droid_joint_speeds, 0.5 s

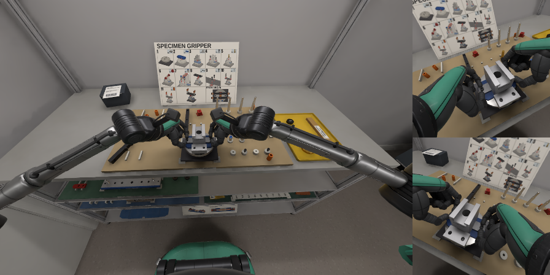R joints 57 50 -61 123 42 -62 74, 476 -40 69, -3 44 -90, 100 6 -1, 2, tips 17 34 105, 19 59 107, 7 43 70, -10 41 61, -22 40 56. L joints 49 49 -53 123 44 -63 68, 475 47 71, -5 -45 -89, -100 9 1, 3, tips 17 -34 106, 20 -61 109, 6 -43 70, -10 -41 62, -22 -40 57. Torso joints 227. Base. Head -3 40. Camera 145 -5 456, 67 -4 -74, -5 -100 1

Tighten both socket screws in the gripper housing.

[0.18, -0.04, -0.03, -0.44, 1.14, 0.20, -1.53, 1.00, 0.002, 0.009, 0.002, -0.001, 0.003, 0.001, -0.002, 0.000, 0.011, 0.000, -0.002, 0.010, 0.001, -0.002, 0.007, -0.09, -0.33, -0.08, 0.13, -0.81, -0.78, 0.95, 1.00, 0.002, -0.007, -0.001, -0.003, 0.000, -0.002, 0.000, 0.000, 0.008, 0.000, 0.002, 0.008, 0.001, 0.002, 0.008, 0.000, 0.000, 0.000, 0.000, 0.00, 0.00]
